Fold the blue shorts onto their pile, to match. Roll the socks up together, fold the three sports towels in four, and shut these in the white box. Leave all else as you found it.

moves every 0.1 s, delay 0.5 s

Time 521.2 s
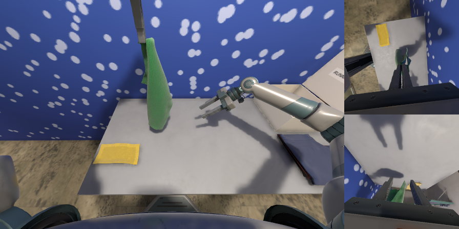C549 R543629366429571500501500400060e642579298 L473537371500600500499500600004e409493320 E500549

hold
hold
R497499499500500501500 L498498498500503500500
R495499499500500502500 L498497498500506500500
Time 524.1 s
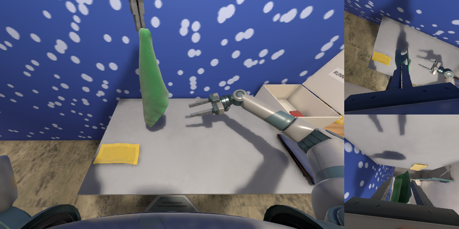C549 R525626368406533499501500400066e635598297 L473528371500600500591500542004e413488317 E500549

R491498500500500505500e493508502 L499496499500514500500e504500501
R493498500500500505500 L499496498500512500500e505498500
R493498499500500504500 L499496498500511500500e504499500
R494498499500500504500 L499496498500510500500
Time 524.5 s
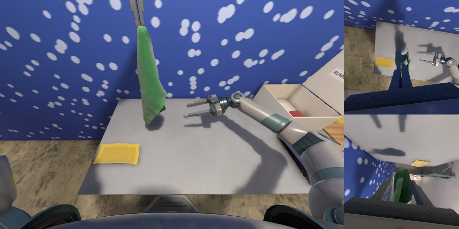C549 R522626368404526499501500400069e632602297 L473526371500600500597500525004e414487316 E500549

R494498499500500503500 L499496498500509500500
hold
hold
hold
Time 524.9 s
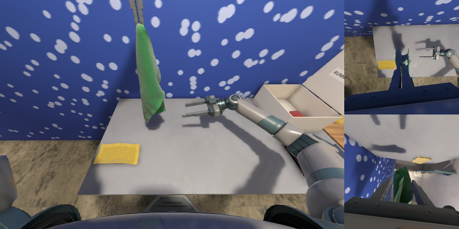C549 R520625369402520499501500400069e630605297 L473525371500600500600500509004e414486316 E500549

hold
hold
hold
hold
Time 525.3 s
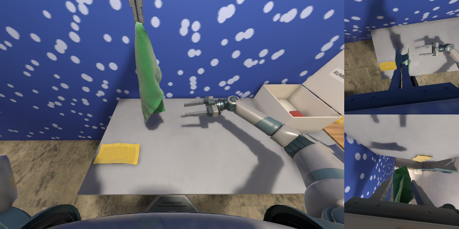C549 R518625369402517499501500400069e629607297 L473524371500600500600500501004e415486316 E500549

hold
hold
hold
hold
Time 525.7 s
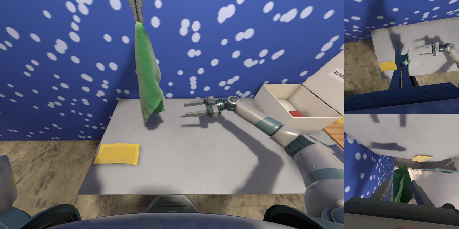C549 R518625369402517499501500400069e629607297 L473524371500600500600500501004e415486316 E500549

hold
hold
hold
hold
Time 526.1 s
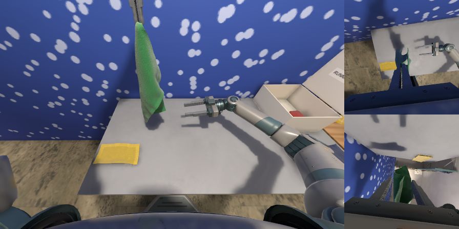C549 R518625369402517499501500400069e629607297 L473524371500600500600500501004e415486316 E500549

hold
hold
hold
hold
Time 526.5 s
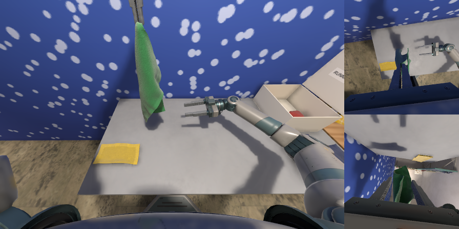C549 R518625369402517499501500400069e629607297 L473524371500600500600500501004e415486316 E500549

hold
hold
hold
R488496498500500500495
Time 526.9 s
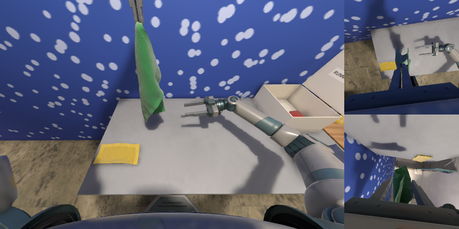C549 R518625369402517499501500400069e629607297 L473524371500600500600500501004e415486316 E500549

R476493497500500500489
R464491496
R459490495501500500494e484501516
R458491496e483500517
R461492496
R466495497
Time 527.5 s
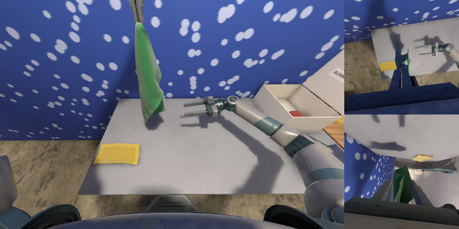C549 R515624368402517499501500400058e628607298 L473524371500600500600500501004e415486316 E500549

R470498498
R473500498
R475500499
R478500499
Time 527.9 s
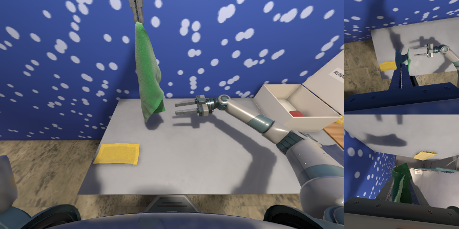C549 R501621367402517499501500400052e622607303 L473524371500600500600500501004e415486316 E500549

R480500499e487500509
R485500498
R489500499
hold
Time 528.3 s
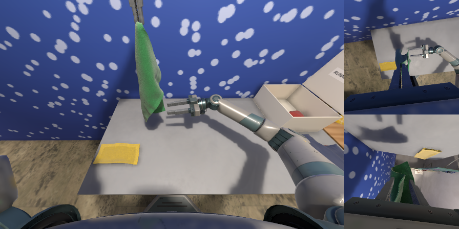C549 R490621367401517499501500400052e617609307 L473524371500600500600500501004e415486316 E500549

hold
hold
R500499498500500500489
hold
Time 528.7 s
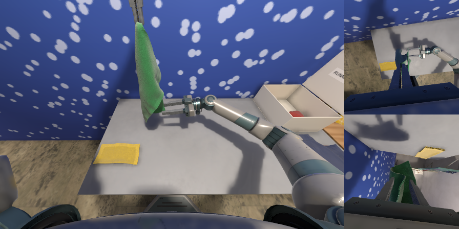C549 R485622367402517499501500400052e613609309 L473524371500600500600500501004e415486316 E500549

hold
hold
R500499499500500500490
hold
hold
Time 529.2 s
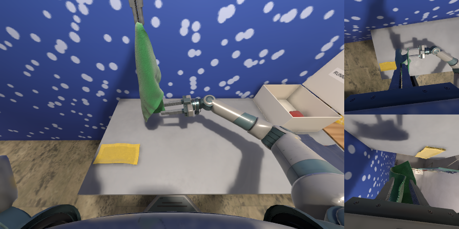C549 R484622367402517499501500400041e613609309 L473524371500600500600500501004e415486316 E500549

hold
R499499499500500500489
hold
hold
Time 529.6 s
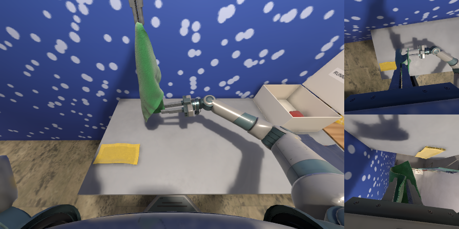C549 R484622367401517499501500400031e613609309 L473524371500600500600500501004e415486316 E500549

hold
R500499499500500500490
hold
hold
hold
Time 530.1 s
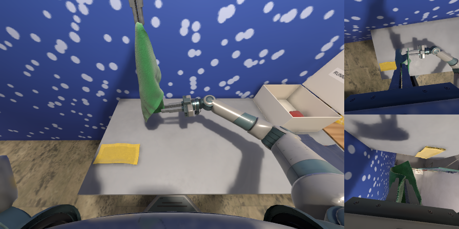C549 R484622367401517499501500400020e613609309 L473524371500600500600500501004e415486316 E500549

R499499499500500500495
R499499499500500500495
hold
hold
